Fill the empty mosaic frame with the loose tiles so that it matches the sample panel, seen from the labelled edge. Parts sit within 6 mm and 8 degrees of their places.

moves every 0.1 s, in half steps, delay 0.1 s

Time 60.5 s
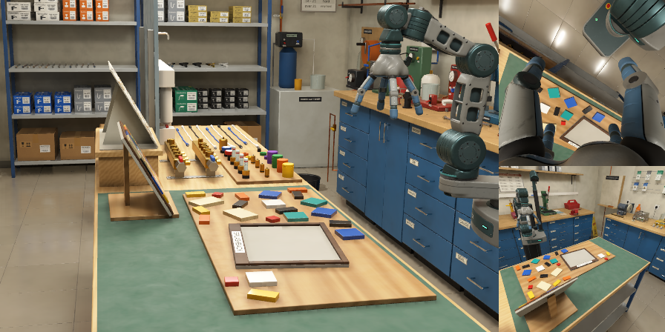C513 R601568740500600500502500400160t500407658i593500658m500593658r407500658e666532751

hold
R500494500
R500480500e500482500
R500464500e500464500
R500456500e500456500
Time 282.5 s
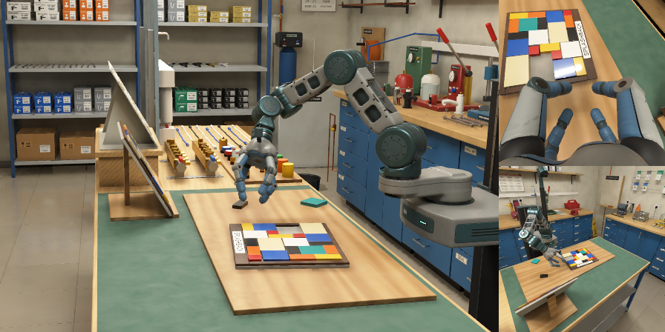C513 R505620701486576437435541564054t500463657i537500657m500536657r463500657e568537726

R469510604498520493500t500512497i483500495m500484495r516500495
R470512600497518495500t500501500i497500500m500497500r503500500e480534569
R474514586499516496500t500496501i505500502m500505502r495500502e483532558
R480514567499512498500e487526548
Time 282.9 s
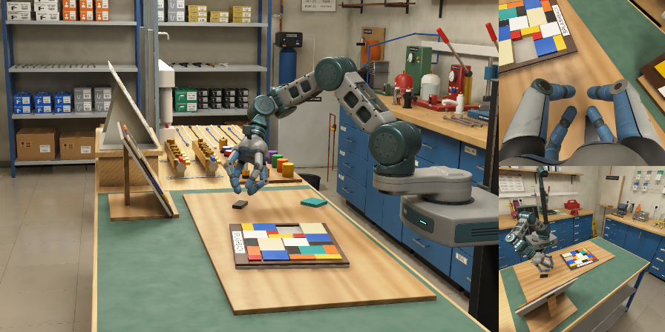C513 R498623723481576439447545572038t500470656i527500655m500527655r472500655e564543741

R488514546499508498500
R492514531500506500500m500503501
R496510514
R499506504
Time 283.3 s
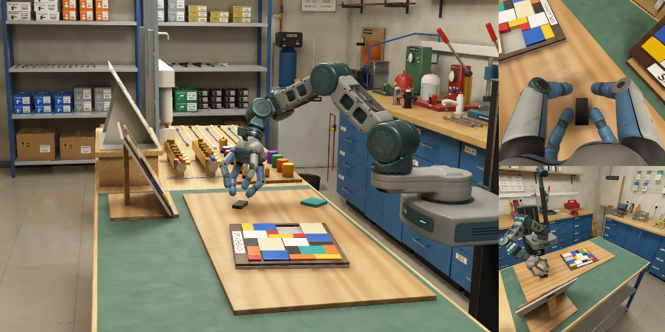C513 R496626732478576439451546574051t500465657i535500657m500535657r465500658e562547749

hold
hold
hold
R500500500
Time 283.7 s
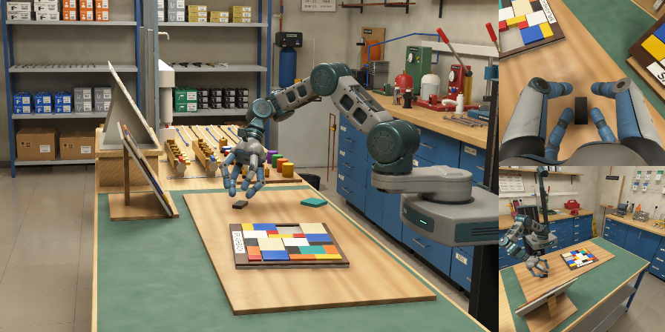C513 R496626732478576439451545575051t500465657i535500658m500535658r465500658e562547749

R500504500
R501516496501498498500
R500528494501496498500
R500528494500496500500
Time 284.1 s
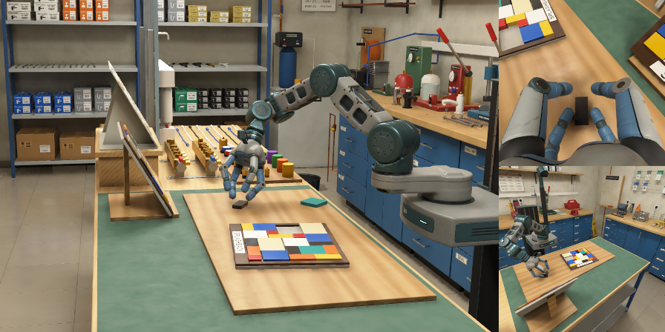C513 R496629732479577439451546574051t500465657i535500658m500535658r465500658e561548749

R501522498
R502514501
R500512500t500504501i495500500m500495500r505500500
R500512500
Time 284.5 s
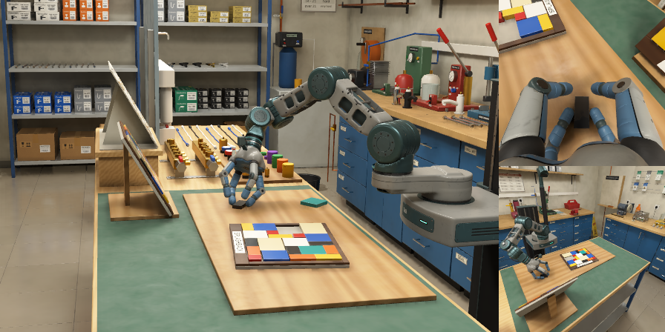C513 R496633731480576439450545574051t500465657i535500658m500535657r465500657e560550749

R498512499t500504500i495500500m500496500r504500500
R499510498t500506500i495500500m500502501r497500501
Rt500503499i497500499m500497500r502500500
Rt500508497i488500495m500488496r512500496
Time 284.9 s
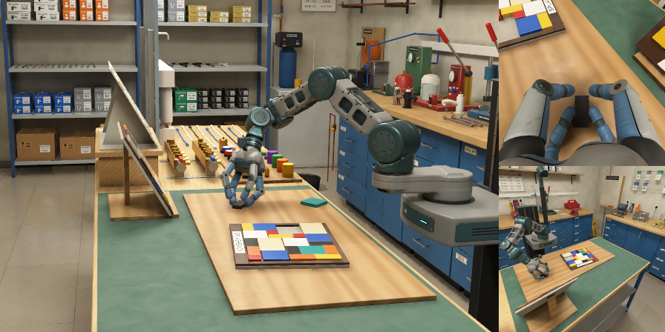C513 R496633732480577439450545574041t500471658i529500658m500531657r469500657e560551749

Rt500513494i479500490m500478491r522500491
Rt500515492i476500487m500473487r527500487
Ri483500491
Rt500503498i495500497m500477489r523500489
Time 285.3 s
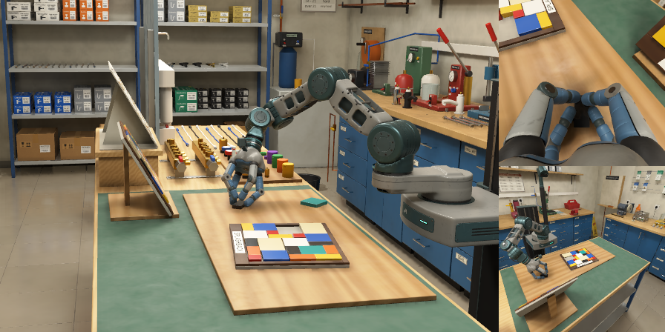C513 R496633732480577439450545574025t500485651i509500648m500529656r471500656e560551749

R499504496t500498502i503500503m500479491r521500491
R499500496t500492505i512500507m500488496r512500496
R501490496t500488505i517500508m500496499r504500499
R501476498t500495502i507500503m500487495r512500495
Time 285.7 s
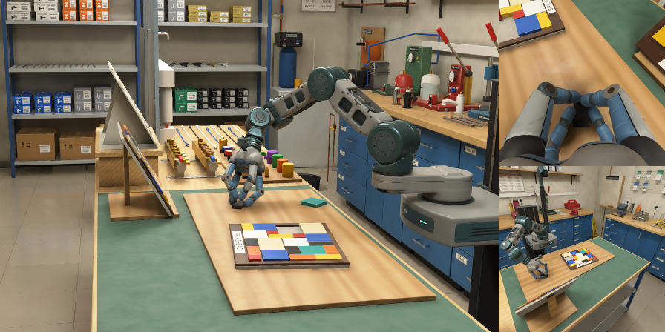C513 R496633731480577439450545574029t500481653i513500651m500530657r470500657e560551749

R504466493500504500500t500503498i496500498m500481492r519500492
R511462482500510500500t500509496i488500494m500478490r522500490
R518464463500518500500t500509496i487500493m500475488r525500488
R523472450500526500500t500504498i493500496m500477489r523500489
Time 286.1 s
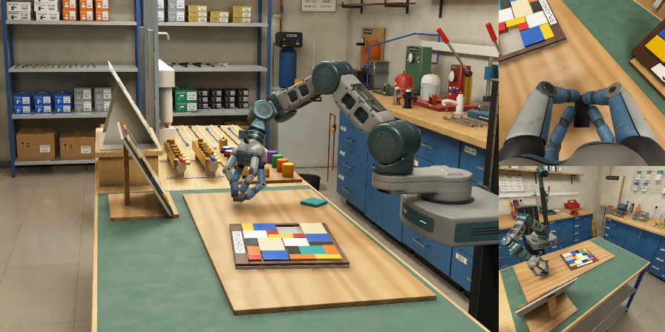C513 R497626729477577440454545576027t500483652i512500650m500529657r471500657e563546746

R530482442500532500500t500488506i518500509m500499501r501500501
R534490434500534500500i520500510m500498501
R534494432500536500500r502500501
R534498432500538500500r504500500
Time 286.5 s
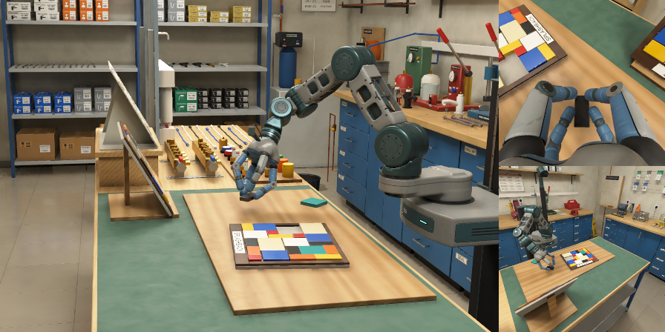C513 R503623716463576447473546585038t500474657i523500656m500531658r469500658e574535730

R537498431501536498500m500495499r505500500
R537500431501536498500r506500499
R534500432500536500500m500494498
R534500432500536500500t500498500i502500500m500495498r505500498
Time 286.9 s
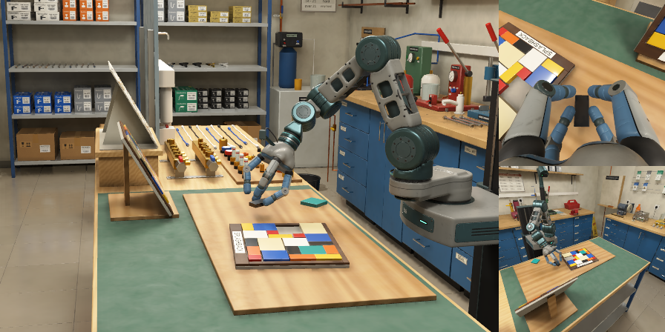C513 R510623701450576459498546589039t500472657i528500658m500531659r469500659e588527711

R536498433502538499500
R537500431502538499500r505500497
R537502431500536500500m500495497r506500497
R534504432500536500500r506500497e571500432
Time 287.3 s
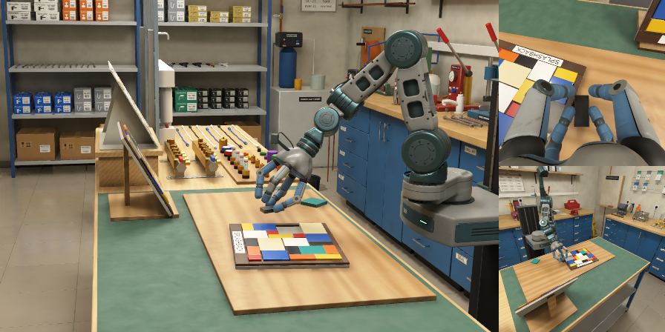C513 R517623687441576475523546586041t500471657i529500658m500531658r469500659e603522694

R533504438501534498500m500494497r506500497
R531504444502530499500
R519506457502524501500
R514510469500518500500
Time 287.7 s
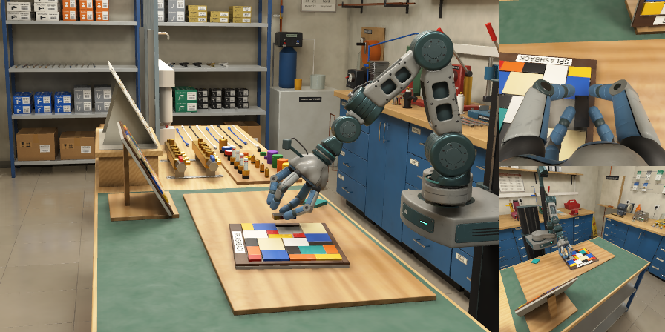C513 R524624675437577490543546578041t500470657i529500658m500531657r469500657e615522682

R512510478500510500500r506500498
R505508487502506501500m500493498r507500498
R502508494
R501506498
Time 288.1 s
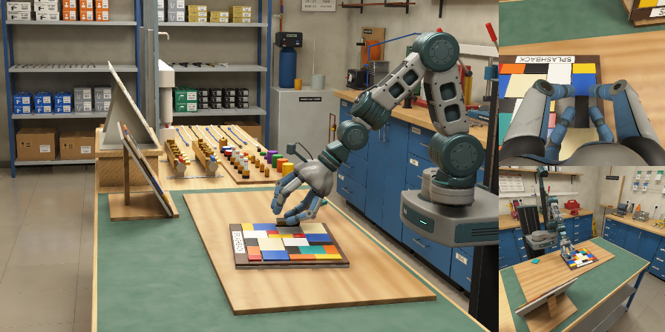C513 R526626671436576495548546575041t500470657i529500658m500531657r469500657e617523678

R500504500
hold
R500500500
Rm500492498r508500498
hold
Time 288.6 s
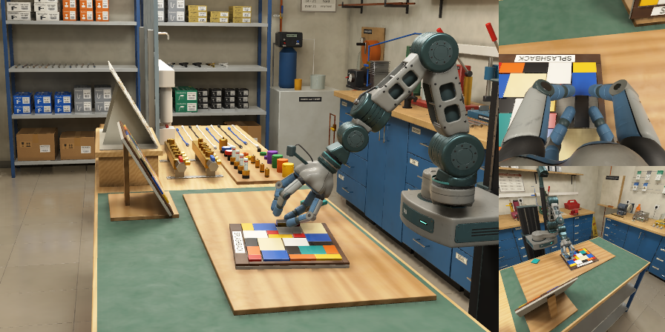C513 R526627671436577495548545575041t500470657i529500658m500531658r469500658e616523678

R502502501
R504504501r508500497
R504510501m500492497
R502516501
R500518500r508500497
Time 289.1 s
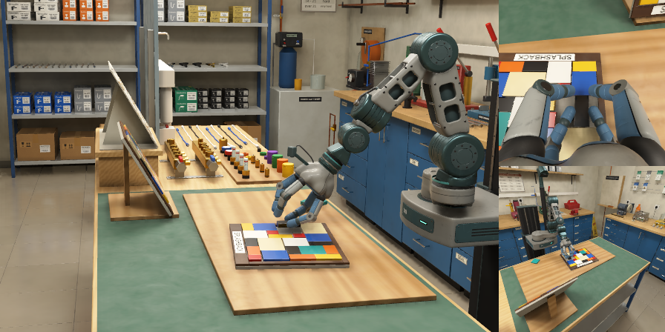C513 R527628671436576495548545575041t500470657i529500658m500530658r470500658e616523678

R498514499t500498500i502500500m500494497r506500497
R498508499t500490500i510500500m500502497r498500497
R498500499m500504497r496500497
R498494499510500501500t500493500m500505498r495500498
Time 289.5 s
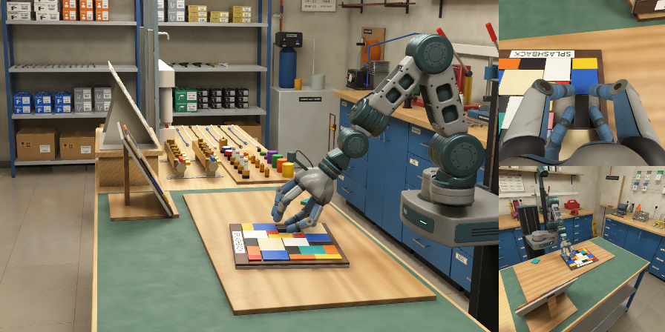C513 R526631671436577495548545575044t500468657i532500658m500531657r469500657e613524678

R497492495526500503500t500499500i501500500
R497492495530500504500t500502500m500503502r497500502
R498492499528500503500t500502500m500502502r498500502
R498496516518500501500
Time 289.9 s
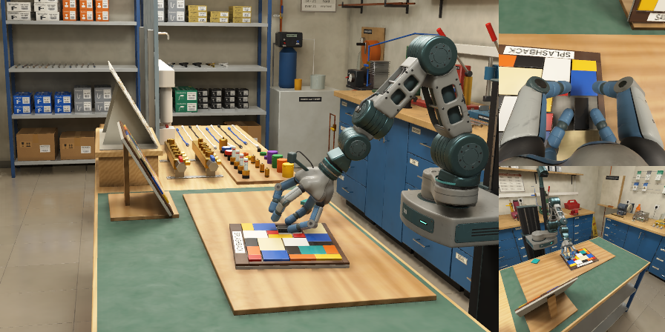C513 R526629670435576506547535581055t500462657i538500658m500536655r464500655e614525674

R498498531
R498500531
R499500520r500500501
hold
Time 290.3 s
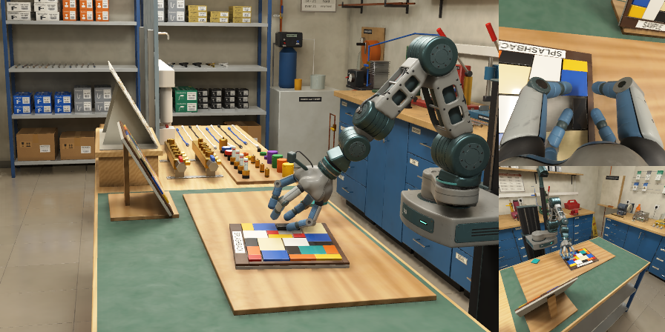C513 R525629675435575512547528583055t500463657i537500658m500537657r463500657e614525674

hold
R499500504
hold
hold
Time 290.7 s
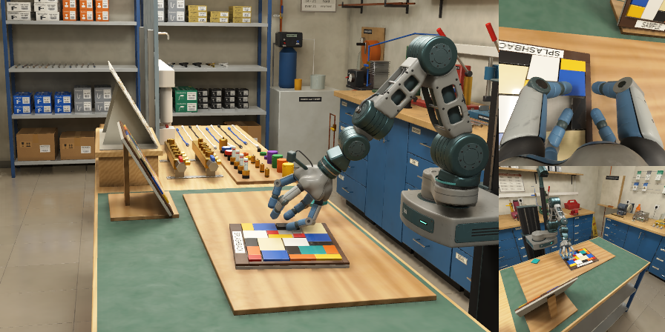C513 R525629676435575512547529583055t500463657i537500658m500537657r462500658e614525674

R502486492
R502472484r501500499
R503476480501502496500
R503488480503504488500
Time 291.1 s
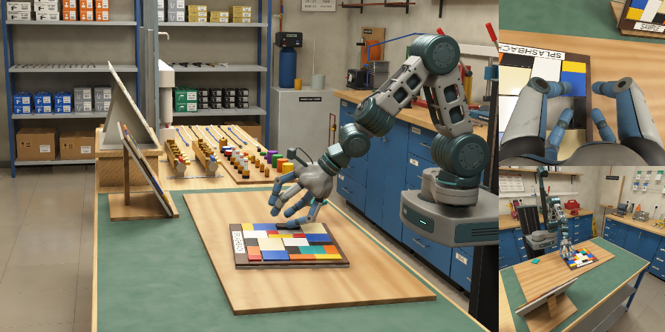C513 R525626674435575512548529583055t500463657i537500658m500537657r463500658e616524674

R506496479503504482500
R509498473502506478500
R509500473502506478500
R508504477501504480500
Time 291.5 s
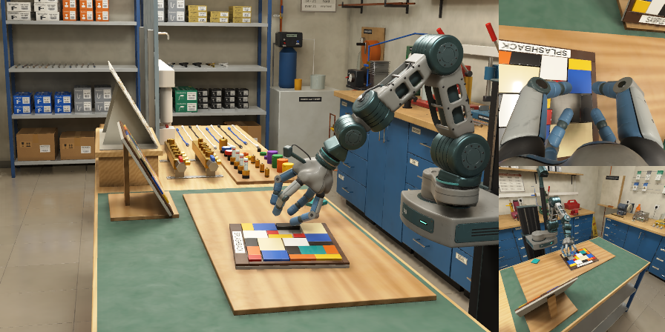C513 R527624670444582515553521582055t500463657i537500658m500537657r463500657e616524672

R506504485502504486500
R503504490500502492500
R502504494499500496500
R500504500
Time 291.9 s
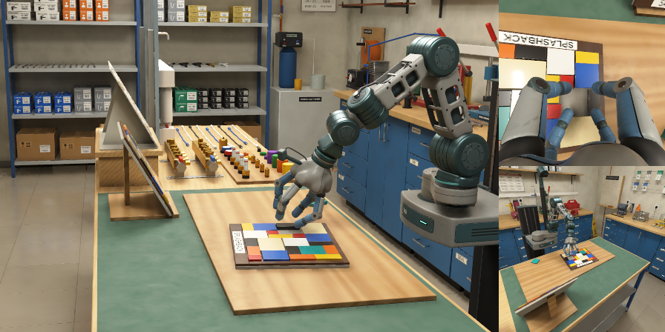C513 R529625666454587517558514581055t500463657i537500658m500537657r463500657e613525670

hold
R500502500
hold
hold
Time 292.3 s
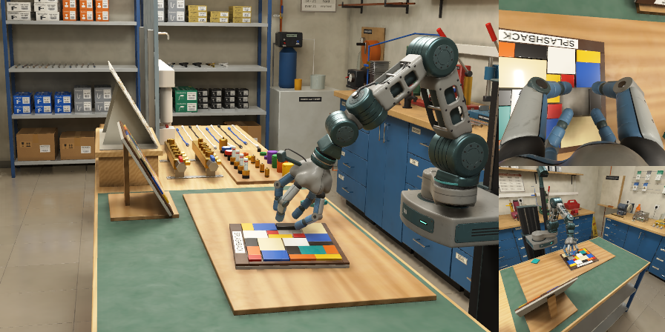C513 R529626666455588517558514581055t500463657i537500658m500537657r463500657e613526670

R500510500
R500518500
R500518500
R498512499
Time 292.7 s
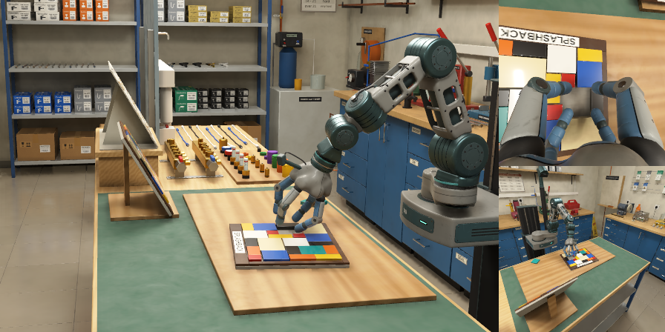C513 R529628666455588517558514581055t500463657i537500658m500537657r463500657e612526670

R500506492
R502502486
R503500488
Rr499500501
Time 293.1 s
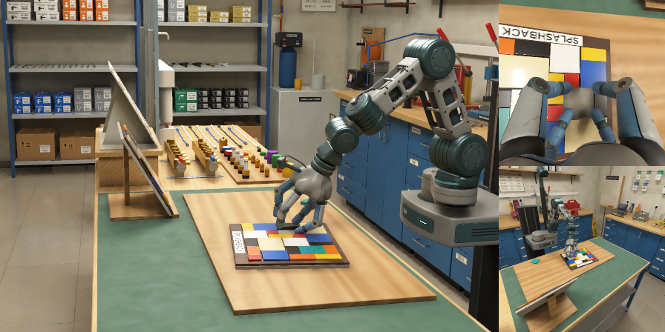C513 R529630664455588517557514581055t500463657i537500658m500537657r464500657e611527668

R499500498r498500501
Rr497500501
hold
Rr496500501
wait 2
R500486508r495500501
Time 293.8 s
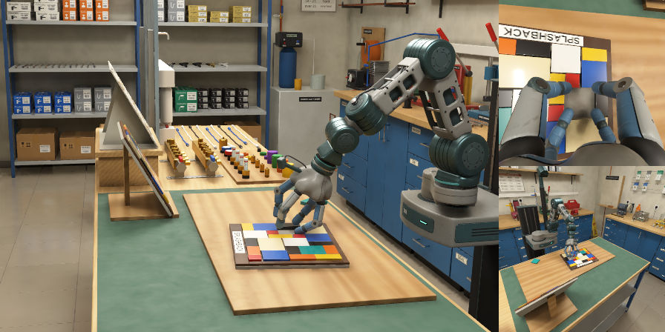C513 R529629664455588517557514581055t500463657i537500658m500537657r465500657e611527668

R499472518
R499470527499500504500r499500500
R498476531498498506500t500494500i506500500m500506500r495500500
R502480540496496509500t500493500
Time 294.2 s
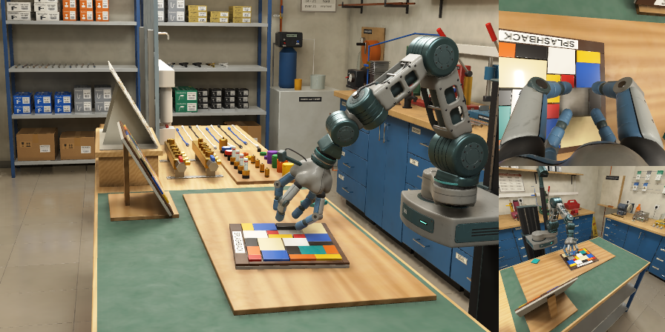C513 R529625667454587516557515581055t500463657i537500658m500537657r461500658e614525671

R505482551495494513500r496500500
R511486561494490515500t500491500i509500500m500509500r492500500
R513490568492488514500t500495500i506500500m500506500r495500500
R517492570490488514500t500489500i513500500m500513500r488500500
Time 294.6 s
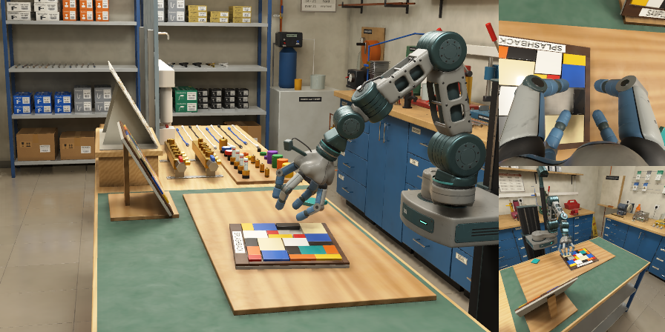C513 R530621677446583511551523583069t500455657i544500658m500544657r456500658e621522677

R519494571490486514500t500496500i506500500m500506500r495500500
R521498570493484513500t500493500i508500500m500508500r492500500
R521498570491482510500t500496500e505506520
R521498571491480510500e491508533
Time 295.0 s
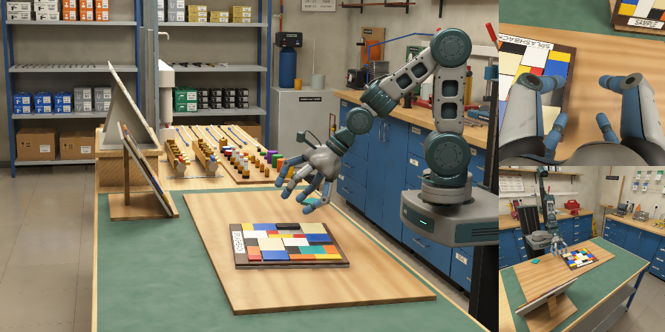C513 R534620692437577499539533586087t500447657i553500658m500553657r447500658e627521682

R528498582489476510500e480510553
R523498587489476510500e467510564
R517500577490476506500
R519500571491474504500
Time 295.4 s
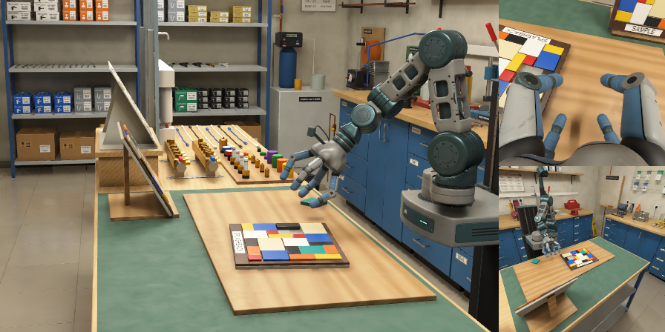C513 R538619706433572484523541588094t500443657i556500658m500556657r444500658e623522691

R522500574491472504500e453518587
R520504575491470502500e449520594
R518506573489468501500e451524603
R521508571490466499500e449526609
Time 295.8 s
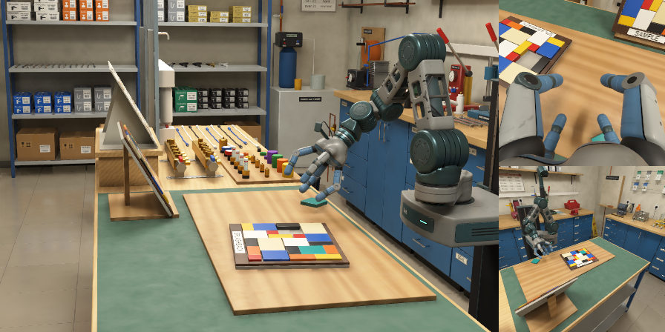C513 R543619721436569466503547588094t500443657i556500658m500556657r443500658e614526709

R519510571492466498500e451526609
R515514562493468496500e460526597
R513514547495474497500e471526579
R510512532497482497500
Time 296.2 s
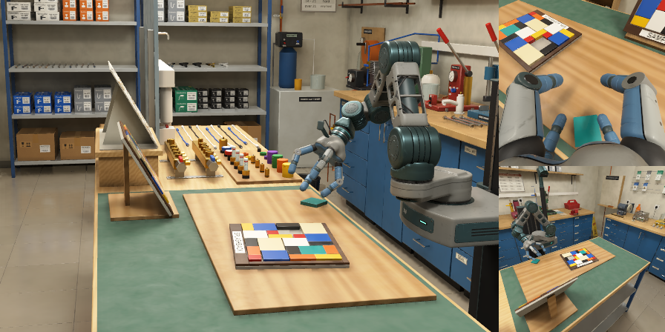C513 R547620735447566447481552584094t500443657i557500658m500556657r443500658e605531730

R506512518499490498500
R502510509
R499506502
hold
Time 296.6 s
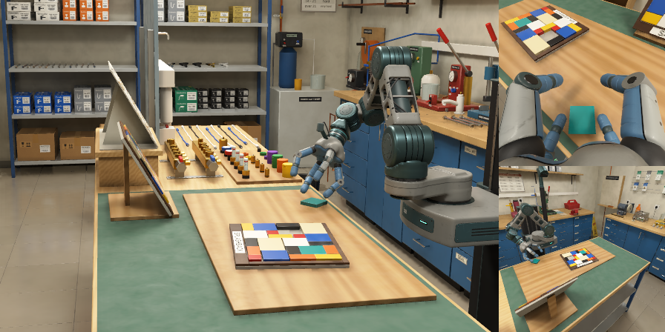C513 R549623739453566442475553581094t500443657i557500658m500556657r443500658e602535738

hold
hold
R500514500
R500528500
R500530500
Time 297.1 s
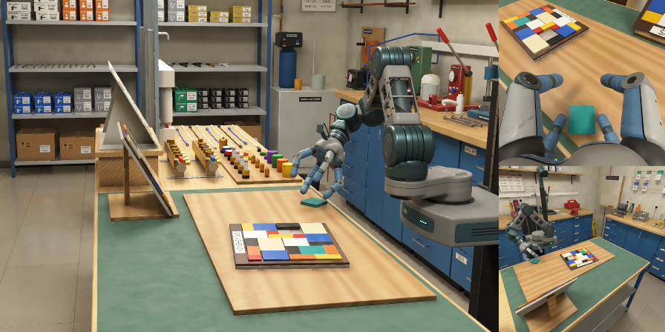C513 R548624739452566442475553581094t500443657i557500658m500556657r443500658e602535739

R499522502
R499516502
R500510500t500505500i495500500m500495500r505500500
R500510500r505500500
